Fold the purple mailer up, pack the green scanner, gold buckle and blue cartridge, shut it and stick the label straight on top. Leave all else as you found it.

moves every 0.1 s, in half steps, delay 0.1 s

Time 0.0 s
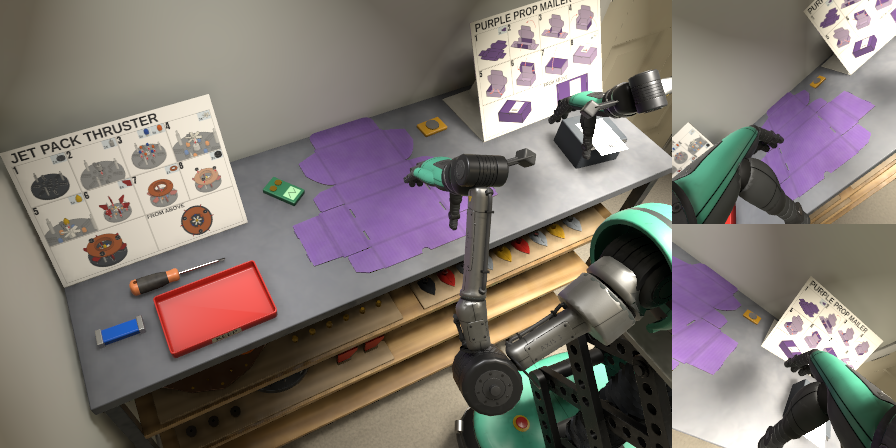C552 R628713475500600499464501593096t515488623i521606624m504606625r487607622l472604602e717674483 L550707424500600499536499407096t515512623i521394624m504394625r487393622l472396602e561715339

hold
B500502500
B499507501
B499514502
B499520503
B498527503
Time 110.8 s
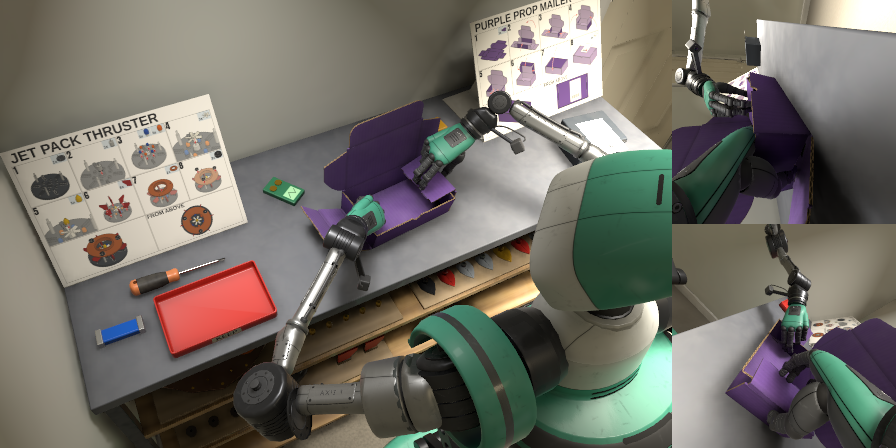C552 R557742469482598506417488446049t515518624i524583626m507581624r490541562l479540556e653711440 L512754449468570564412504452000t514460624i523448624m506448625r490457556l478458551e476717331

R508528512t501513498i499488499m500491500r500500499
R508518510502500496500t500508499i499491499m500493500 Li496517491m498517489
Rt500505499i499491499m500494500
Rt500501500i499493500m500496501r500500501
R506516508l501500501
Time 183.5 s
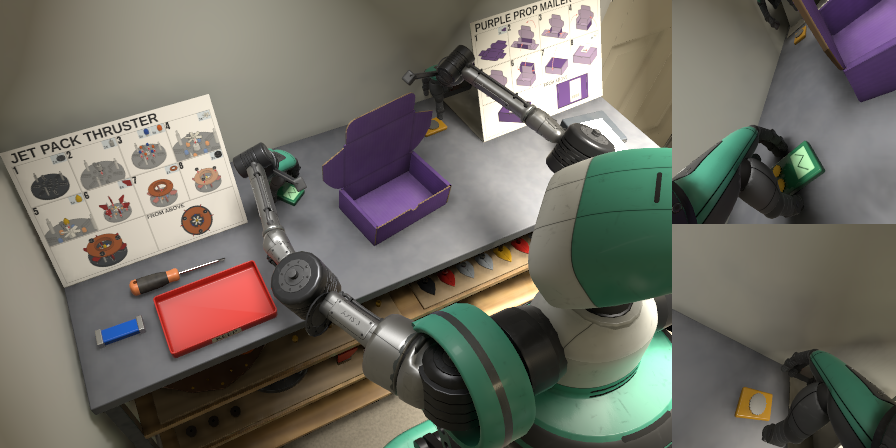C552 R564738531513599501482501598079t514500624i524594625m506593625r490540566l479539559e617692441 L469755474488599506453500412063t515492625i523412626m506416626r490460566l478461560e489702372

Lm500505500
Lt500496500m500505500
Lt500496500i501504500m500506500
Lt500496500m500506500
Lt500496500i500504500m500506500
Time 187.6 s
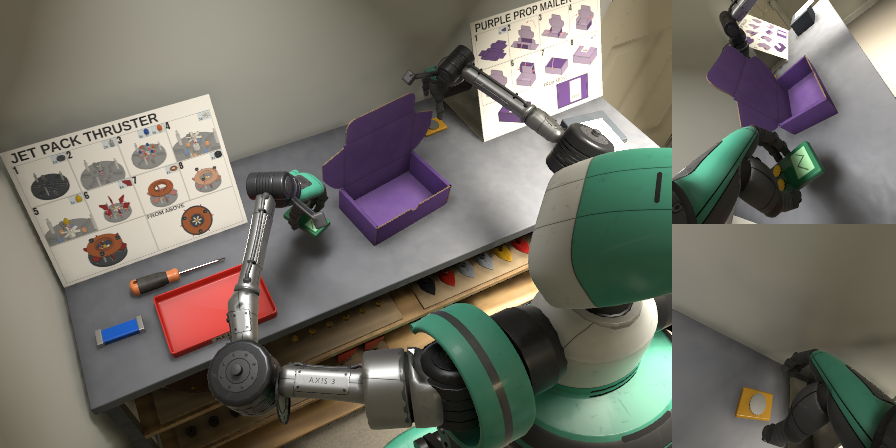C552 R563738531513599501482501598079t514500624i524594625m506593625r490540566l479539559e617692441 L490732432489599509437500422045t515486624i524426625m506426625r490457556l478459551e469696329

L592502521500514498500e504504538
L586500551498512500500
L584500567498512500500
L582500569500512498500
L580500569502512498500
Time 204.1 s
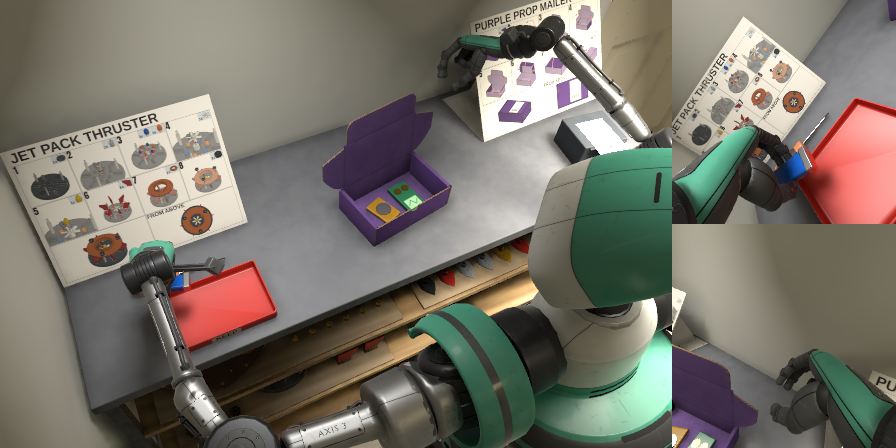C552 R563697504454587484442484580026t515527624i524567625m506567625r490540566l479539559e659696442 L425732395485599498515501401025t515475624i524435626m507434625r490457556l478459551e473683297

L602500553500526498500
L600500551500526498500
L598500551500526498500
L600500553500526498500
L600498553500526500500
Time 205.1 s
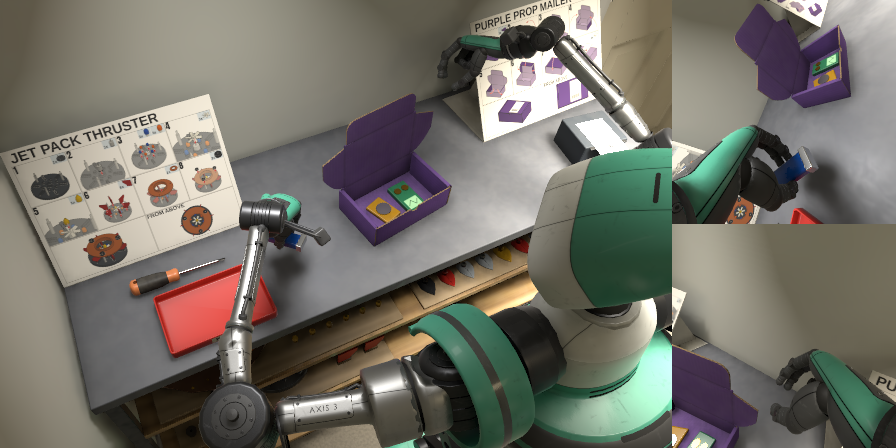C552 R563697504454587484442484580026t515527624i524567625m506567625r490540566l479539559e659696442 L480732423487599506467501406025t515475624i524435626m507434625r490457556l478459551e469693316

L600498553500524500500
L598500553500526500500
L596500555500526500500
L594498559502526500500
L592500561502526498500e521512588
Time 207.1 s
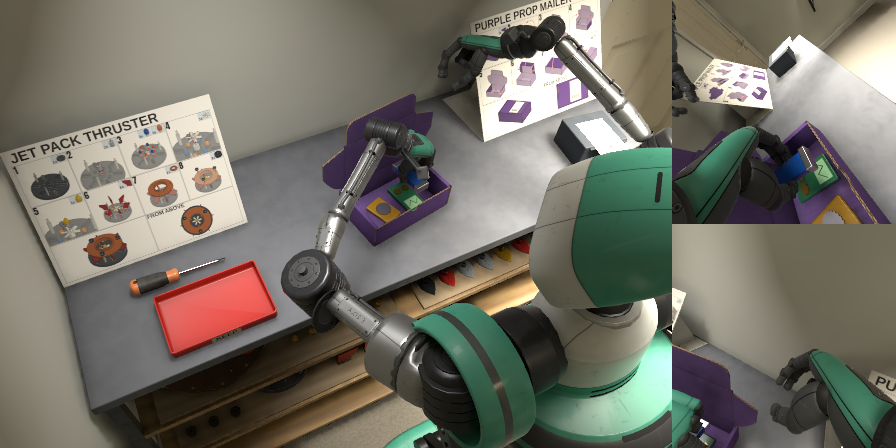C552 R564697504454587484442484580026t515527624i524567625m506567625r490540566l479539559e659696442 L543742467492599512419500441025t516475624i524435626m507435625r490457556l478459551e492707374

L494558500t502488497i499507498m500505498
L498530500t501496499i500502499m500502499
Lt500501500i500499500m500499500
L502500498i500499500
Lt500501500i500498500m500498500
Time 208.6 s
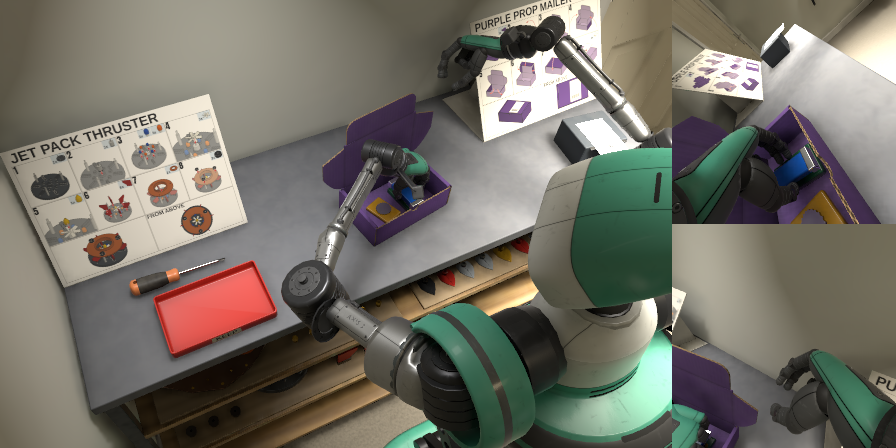C552 R563697504454587484442484580026t515527624i524567625m506567625r490540566l479539559e659696442 L542750467492599512420501440034t515478624i524429626m507429625r490460565l479461559e492709373

L500498500r500500501
L500486500
L500468500
L500436498
L496410496500496498500t500497500i499504500m500503500
L480406484500484494500i499503499m500502499
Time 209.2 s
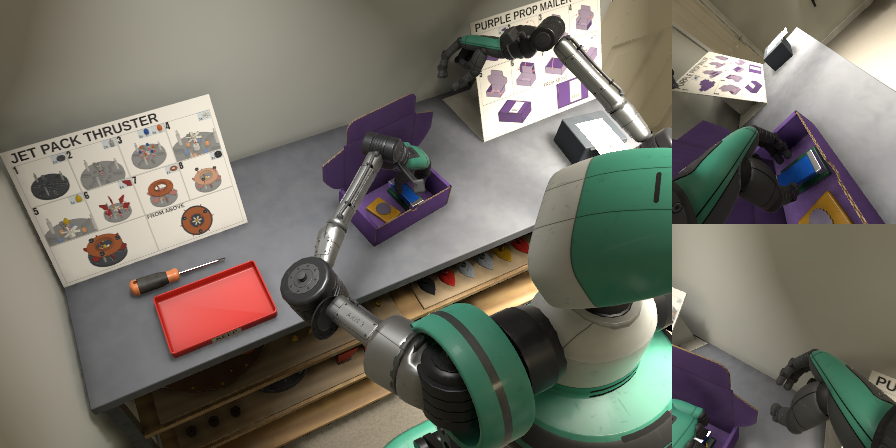C552 R563697504454587484442484580026t515527624i524567625m506567625r490540566l479539559e659696442 L542740467492599512420501440034t515478624i524429626m507429625r490460566l479461560e491705374

L462418470500472486500t501492499i499505499m499504499r500500498l500500498
L446438458500462480500t500499500i500501500m499500500r500500501l500501500e448486442
L438456450500456478500t500495499i500503500m500503500r500500499l500500499
L434462448500454478500t499502500i501500500m500500501r500500501l500500501
L434464448500454478500
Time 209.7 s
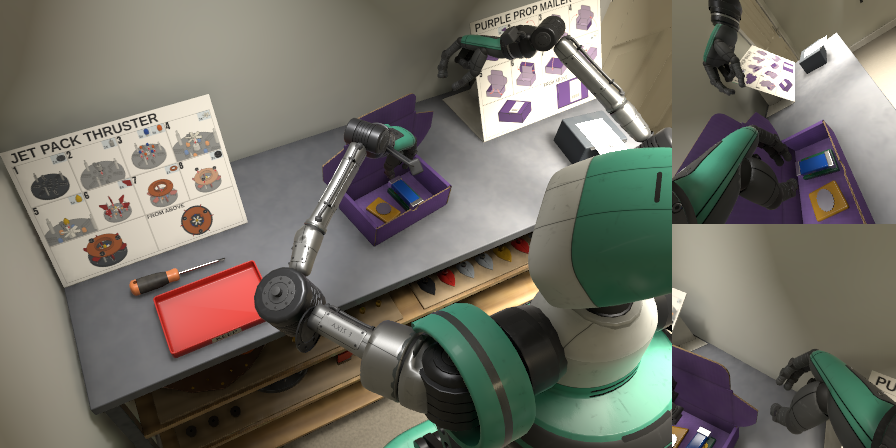C552 R563697503454587484442484580026t515527624i524567625m506567625r490540566l479539559e659696442 L530722457503599512444512418023t515471624i523434625m506433625r490460565l479461559e478702358

L436464450500454478500
L436464450500454476500
L436462448500452476500
L436464448500452478500
L436464450500454478500
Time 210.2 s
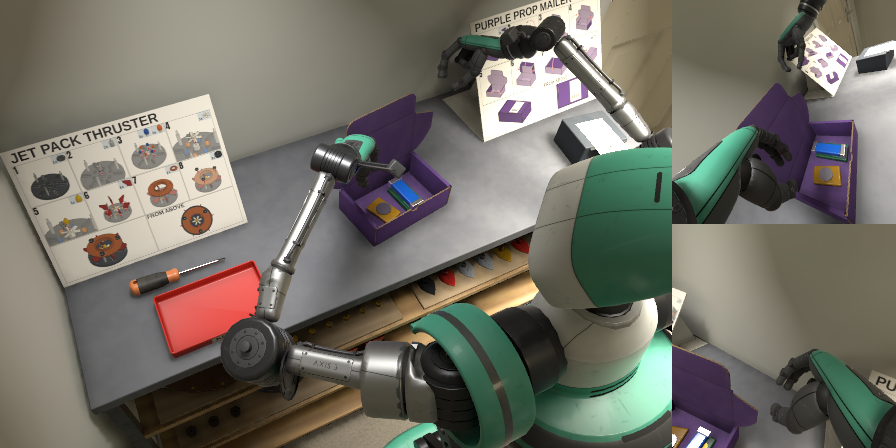C552 R563697504454587484442484580026t515527624i524567625m506567625r490540566l479539559e659696442 L513712444518597518489521403026t515474624i524433625m506432626r490460566l479461560e470699336

L438464456500454478500t500498501i500501501m500502500
L440468472500452476500t500498500i499501500m500502499
L444470496500452476500t501492498i499504499m500505498r500500498l500500498e496480474
L448474526500454478500t500499500i500501500m500501500r500500501l501500500
R498506500t500502500i500499500m500498500 L454482552500456478500r500500501
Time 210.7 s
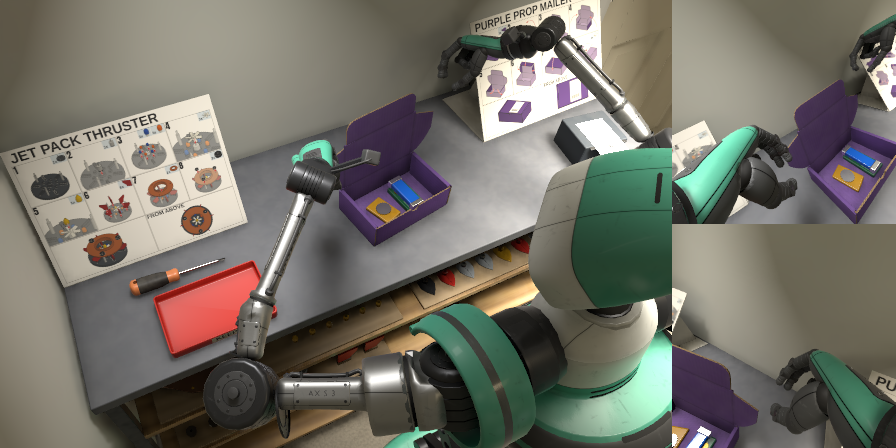C552 R563697503454587484442484580026t515527624i524567625m506567625r490540566l479539559e659696442 L497703438528591530536519409018t515469623i523436625m506436624r490460565l478461559e468694326

R484536498496498498500t500504499m500499500 L468510570500464482500r500500501l500500501
R470562496492496496500t500501500m500499500 L480534572502474488500
R476548498t500503500i500499500m500499500 L492530546502486494500
Rt501508498i499496499m500496499r500500498l500500498
R502498496500500500500t500501500i500499500m500499500r500500501l500500501 L502500500
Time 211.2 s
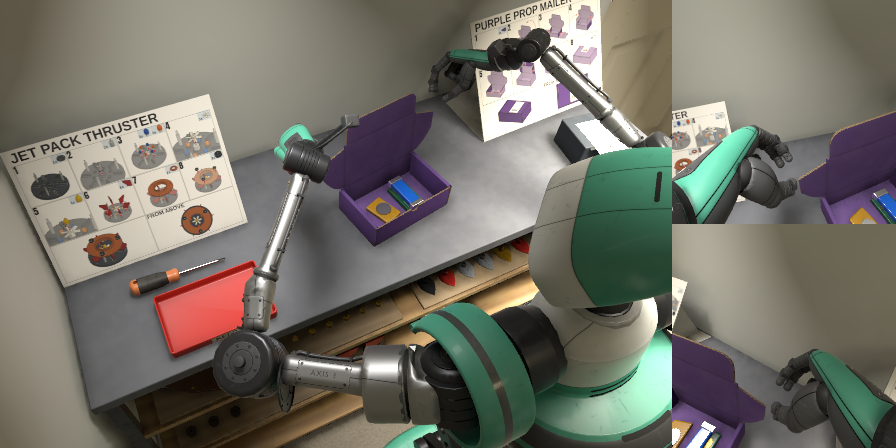C552 R559707503456587480440488579020t515530624i524565625m506566625r490540566l479539559e656699442 L490706453531587538559513421022t515472624i524435626m506435625r490460566l478461560e470698337

Rt500497501i500501501r500500501l500500501 L502498498500500502500
hold
hold
hold
Rt500499500
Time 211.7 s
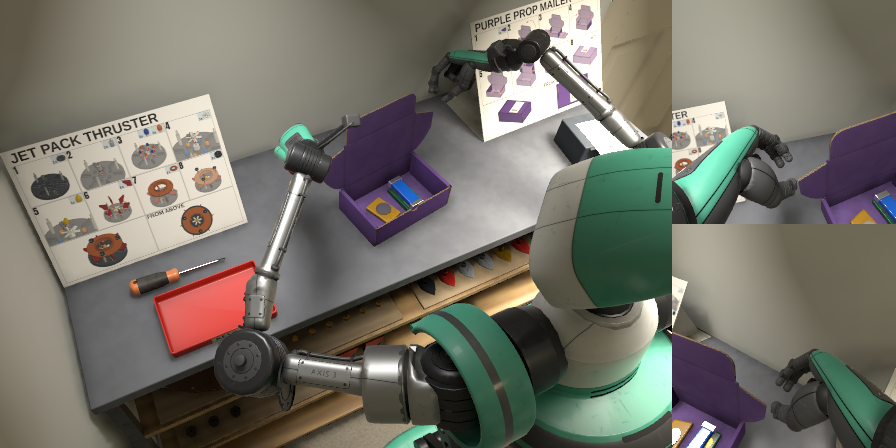C552 R559707503456587480440488579021t515529624i523566626m506565625r490540566l479539560e656699442 L490706452530588538559514421022t515472624i524435626m506435625r490460566l478461560e470698337

L502498496
R500498500
hold
hold
hold
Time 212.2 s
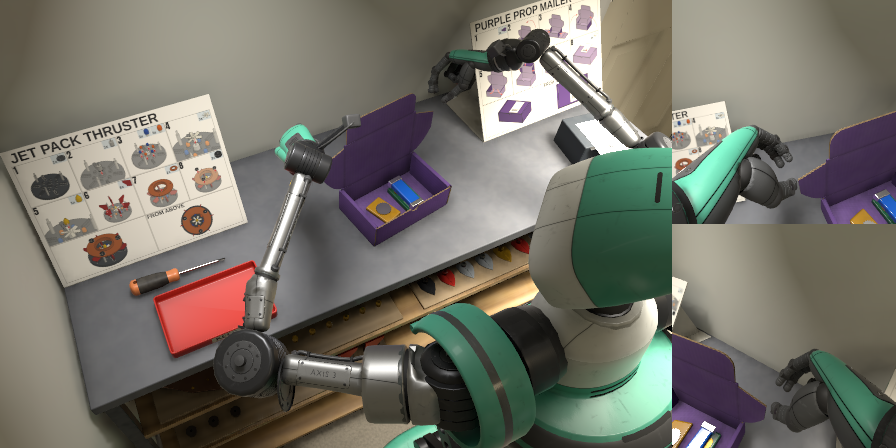C552 R559707503456587480440488579022t515528624i523566626m506565625r490540566l479539560e656699442 L491706452530588538559514421022t515472624i524435626m506435625r490460566l478461560e470698337

L498498500
B500499501
R500500498 B500497503
R500500498500502500500 L498500502500502500500 B500495504
R502500498 L498500504 B500493505
R502498496500504500500 L498498504500502500500 B499492506
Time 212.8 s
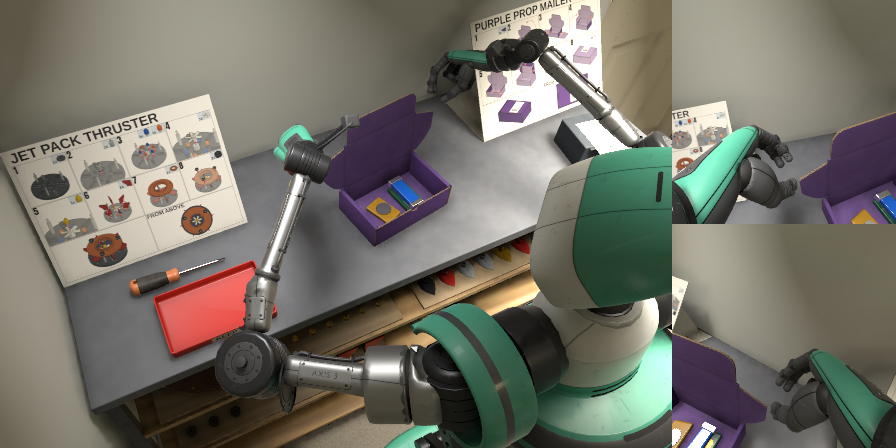C552 R559707503456588480440488579022t515528624i523566626m506565625r490540566l479539560e657699444 L490706452530588538559514421022t515472624i524435626m506435625r490460566l478461560e472698336

R502498496 L496498504500504500500 B499490508
R502500494500504500500 L494498502500504500500 B500489509
R500500494500504500500 L492498504500504500500 B500488510
R500500496500504500500 L492500506500504500500 B499487510
R500500494500504500500 L492500506500504500500 B499486511
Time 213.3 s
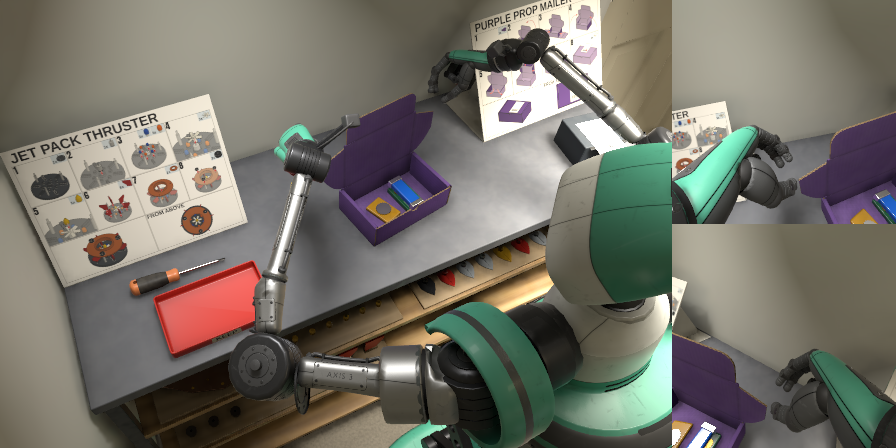C552 R559707503456587480440488579022t515528624i523566626m506565625r490540566l479539560e660699448 L490706452530588537559514421022t515472624i524435626m506435625r490460566l478461560e478698335

R502498492500504500500 L494498504500504500500 B500485512
R500498492500504500500 L492498506500506500500 B500484512
R498500494500504500500 L490500508500506500500 B499484512
R500500494500506500500 L490500508500504500500 B499484513
R500498494500506500500 L490498504500504500500 B499484513
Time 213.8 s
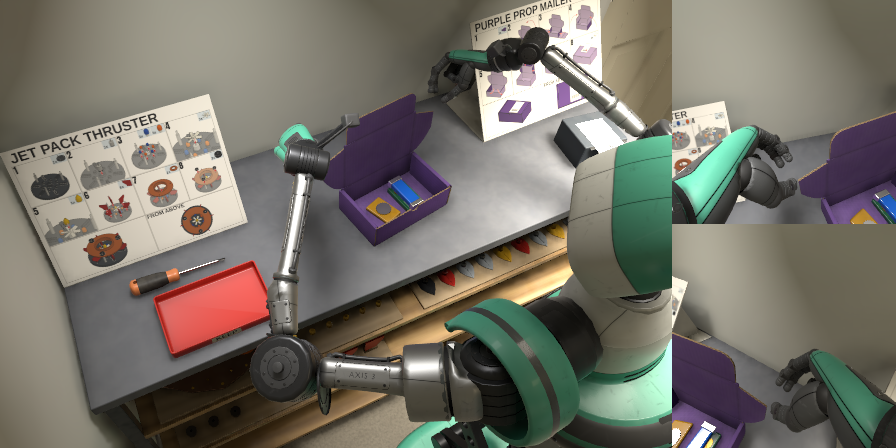C552 R559707503456588480440488579022t515528624i523566626m506565625r490540566l479539560e664699454 L490706452530588537559513420022t515472624i524435626m506435625r490460566l478461560e486698335

R500498492500504500500 L490498504502506500500 B500484513
R500500492500504500500 L492500506 B500484513
R500500494500506500500 L490500508500504500500 B499484513
R500500496 L490500506500506502500 B499484512
R500498494500504500500 L494498504 B500485511
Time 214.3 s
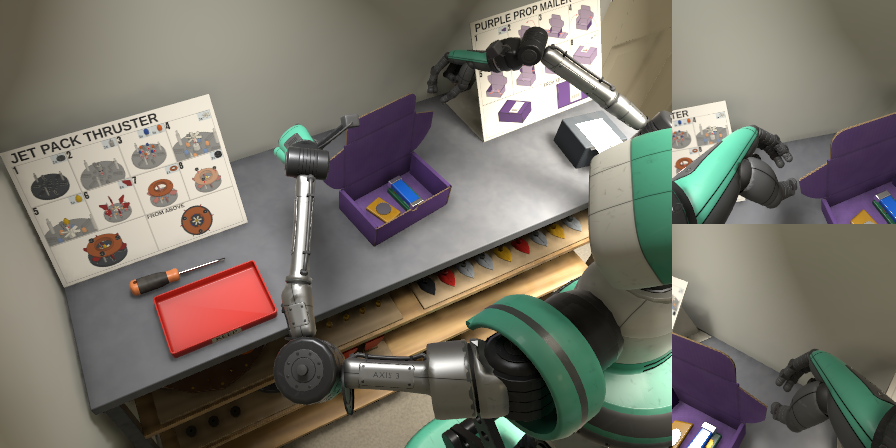C552 R559707503456588480440488579022t515528624i523566626m506565625r490540566l479539560e668700461 L490706452530588538559514421022t515472624i524435626m506435625r490460566l478461560e495698335

R500498492500504500500 L494498504500504500500 B500487511
R498500494500504500500 L492500506 B499488510
R498500494500504500500 L490500504500504500500 B499489509
R500500494500504500500 L494498502 B500490508
R502500496 L496498502500502500500 B500491507
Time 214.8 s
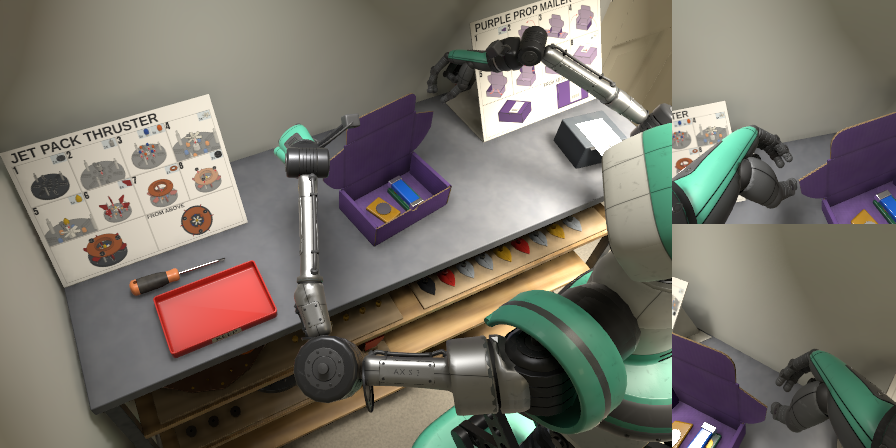C552 R559706502456588480440488579022t515528624i523566626m506565625r490540566l479539560e670700466 L490706452530588537559514421022t515472624i524435626m506435625r490460566l478461560e501698335

R500500498500502500500e504492502 L496500502500502500500 B500492506
L496500502500502500500 B499494505
R500498498 B500496503
B500498502
hold
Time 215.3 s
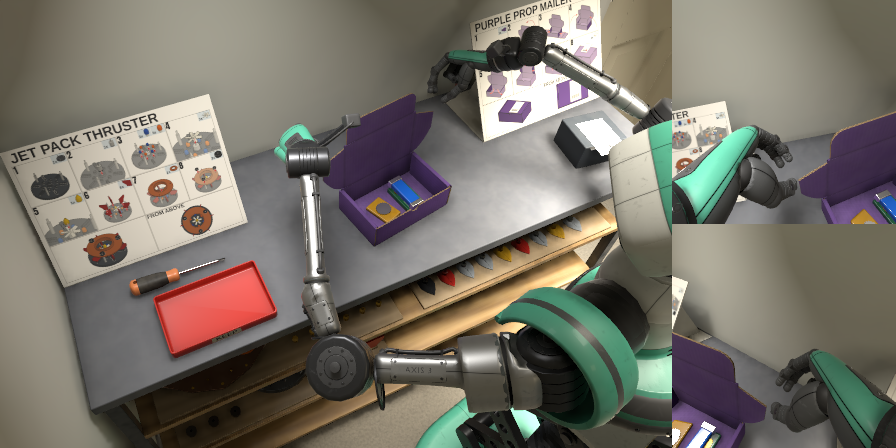C552 R559707503456587480440488579022t515528624i523566626m506565625r490540566l479539560e671699468 L491706452530588538560514421022t515472624i524435626m506435625r490460566l478461560e503699336

hold
hold
hold
R496516490502502502500 L506518508
R490534482 L508536518
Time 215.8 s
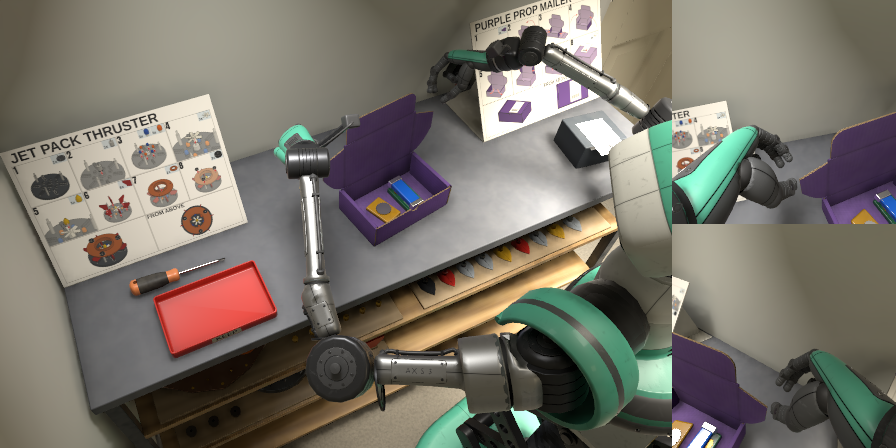C552 R559707503456587480440487579022t515528624i523566626m506565625r490540566l479539560e671699468 L490706452530588538560514421022t515472624i524435626m506435625r490460566l478461560e504699336

R486540480502502502500 L512542518502500498500
R486536484 L512536514
R486532484 L516534512500500500500
R488528488t500503500i500496500m500498501 L516528510t500497500i500504500m500503500
R492518494t500505500i500494500m500496501 L510518506t500494500i500506500m500505500
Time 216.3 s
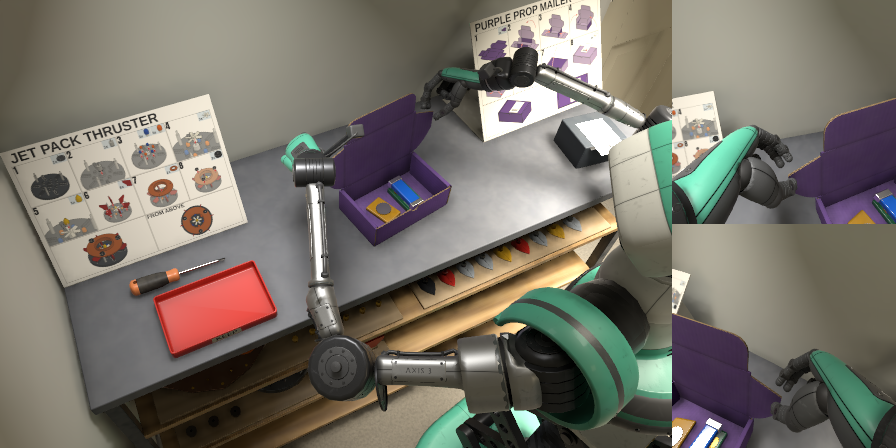C552 R555717498454587482441486579022t515528624i523565626m506565625r490540566l479539560e671704467 L494717456530587538560514421022t515471624i524435626m506435625r490460566l478461560e505703337

R498506498t500505500i500493500m500495500 Li500506500m500505500
Rt500505500i500493500m500494500 Lt500495500i500506500m500505500
Rt500505500i500493500m500494500 Lt500495500i500506500m500505500
Rt500505500i500493500m500494500 Lt500500499i500506500m500505500
Rt500505500i500495499m500494499 Lt500501500i500506500m500505500
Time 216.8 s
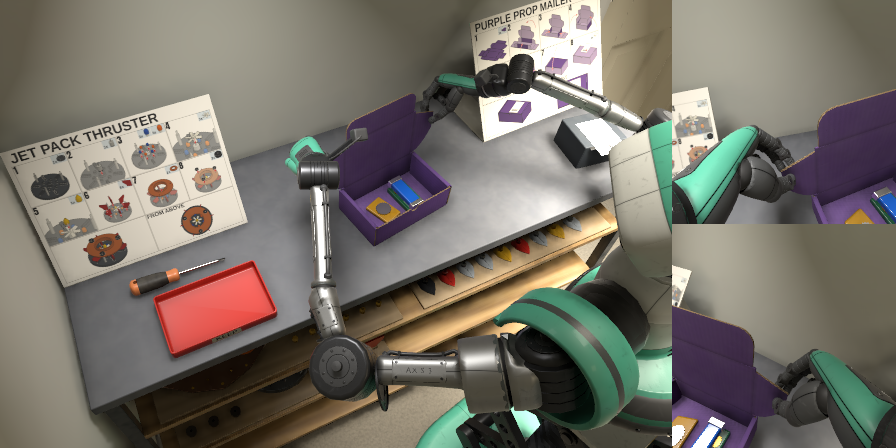C552 R554718497454587482441486579004t515536625i524555626m506556626r490540566l479539560e671704467 L495718457530587538560514421005t515464625i524445626m506443625r490460566l478461560e505704337

Rt500502500m500497500 Lm500505500
Rt501515494i498490496m499494496r500500499l500500499 Lt500495499i499504498m500502499
Rt503530485i496483492m499488492r500500497l500500497 Lt502478492i497511495m500508495r500500498l501500498
Rt505539477i494478489m498483489l501500497 Lt504465483i495517492m499514491r500500497l501500497
Rt505537478r500500497 Lt506461479i494520490m498517490r500500497
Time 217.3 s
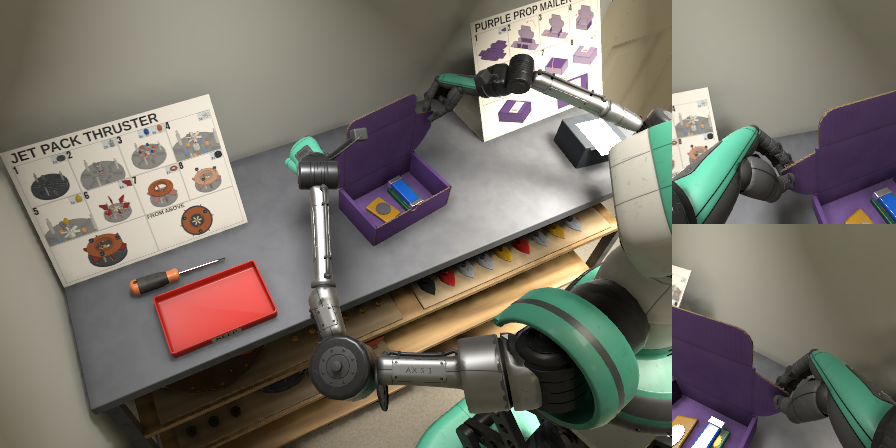C552 R554718498455587482441486580000t516539624i528551625m508552624r490540564l479539558e671704467 L495718457530587538560514421000t515462624i524450625m506449624r490460565l479461559e505704337

Ri491481490m496484490r500500497l501501498 L500500498m498517489r500500497l501500497
R502502498498506498500t505536479i493479489r500500497l500500498 L502502496498494498500i494521488r500500497
R506504494494514498500i494478489r500500497l500500498 L504504494496484494500r500500497l500500498
R510504486484534494500r500500497l500500498 L512504488490466486500i494521489r500500497l500500498
R512504476474554492500 L520504482484448478500
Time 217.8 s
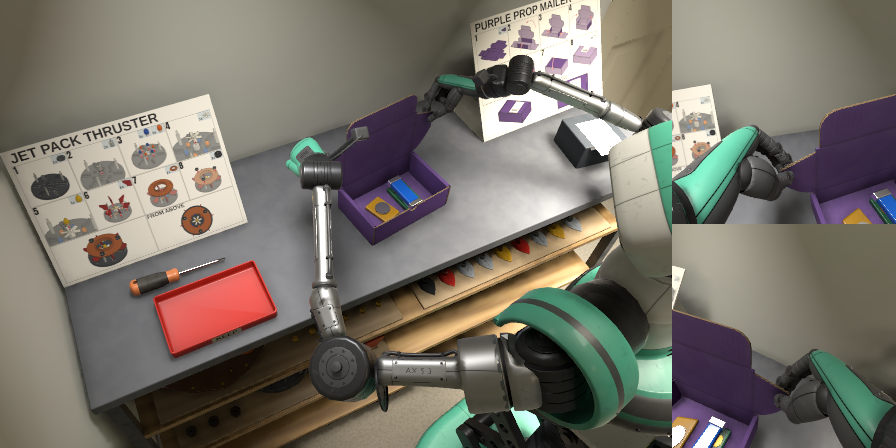C552 R555719497454587482448489584000t516540623i525552626m507552624r490540560l479540554e670704467 L495718456530587539567510427000t515461624i524450625m506449624r490460560l479461555e505703337

R510504470468566490500r500501498l500501498e464492504 L526504482480434472500t506463479i494519490r500499497l500499498
R506504466462572490500e448490504 L532506486478428468500
R500504462462574490500i494481490m498482489r499501498l500501498 L540506490480426466500
R494504458462572490500 L544506494480428466500m498519489r499499499l500499499
R488506456466562492500t509537478r499501499l500501499 L546506500482438470500e514494566
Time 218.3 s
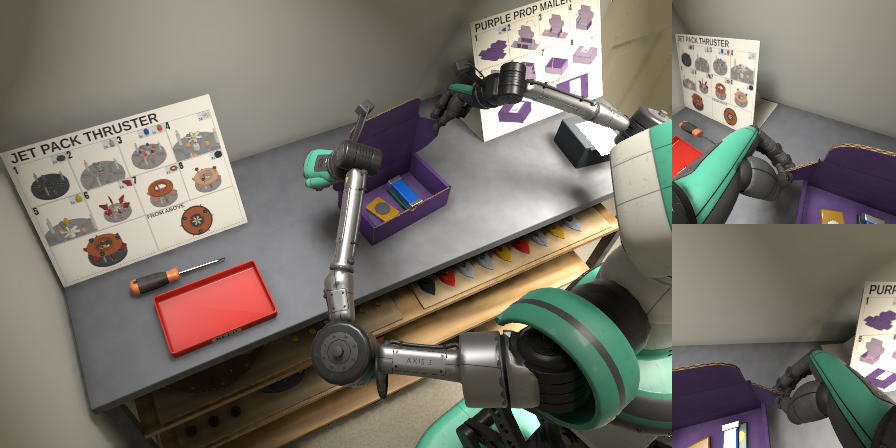C552 R558719489451586487510521597000t513539624i524550625m506553624r490541557l478541552e657703467 L502719451527586543596479482000t513462624i523451625m506448624r490459557l479460552e506702348

R482508460472550494500 L544508508486450476500e516494560
R478508464478538496500 L542508512490462480500r500498499l500499499
R472508466484528498500m499484490r500502499e454488492 L540510518494472484500
R468510470490514500500e468484496 L538510524498486490500
R468510474494502502500e476488496 L536512526500498494500
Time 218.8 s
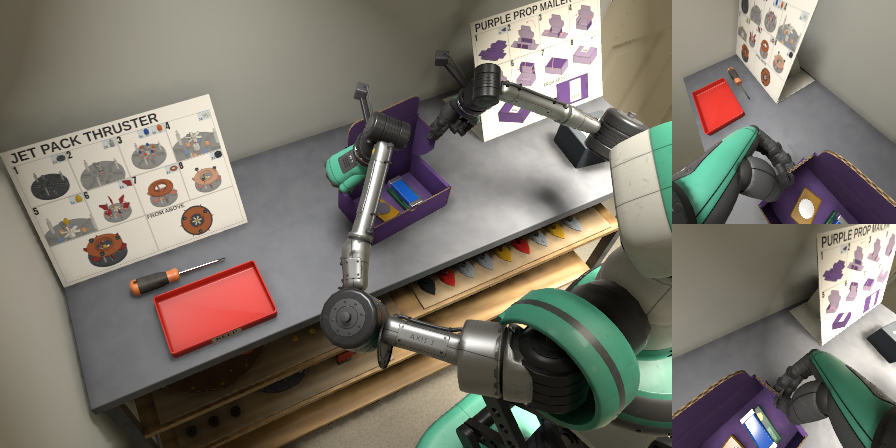C552 R554719481449586493549535580000t517538624i524553626m506552624r490543556l478542551e644701466 L510719452522586546590464524000t515463624i523449625m506448624r490457556l478458551e510702359

R474510480t503538478i494477489e486496496 L528512522t505460477m498517489
hold
hold
L514512512
R484512486494492504500 L516512512502508494500
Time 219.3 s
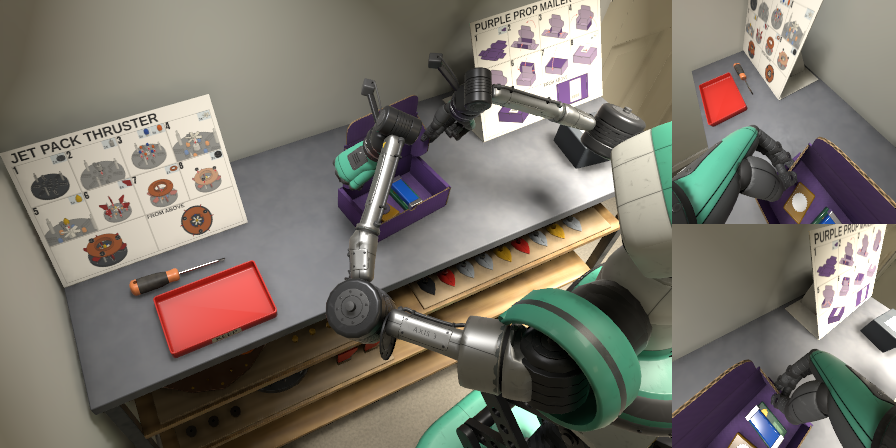C552 R553719480450586495551534579001t520538624i524556627m507553624r490543555l478542551e642699465 L512719454520586547590465526001t519464624i524446627m507449624r490457556l478458551e511701361

R482518472504494512500 L524518504512510500500
R482526456514496520500 L536526496522514508500
R490532452522494524500 L540532488528514514500
R498536454524490526500 L538534482532512514500t500460477i494527487
R504538460524488526500 L534536480534510514500t499461478m498514492
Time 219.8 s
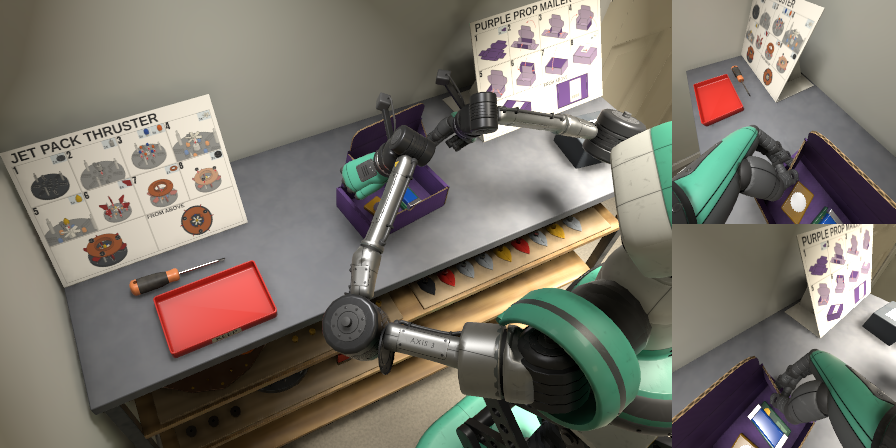C552 R553723475441580511551526582002t522539624i524558628m507552624r490543555l478542551e648706465 L516723451510580559594473520001t523462624i524442627m506451623r490457556l478458551e509708350

R506540462524488526500 L530538480532510516500
R508544464524488524500e548528498 L528542480532510516500
R508548468524488524500 L524546480532510516500e500522432
R514552476524488524500e552540488 L518550480532510516500e502518434
R518550482522490522500e554550480 L510548482530510514500
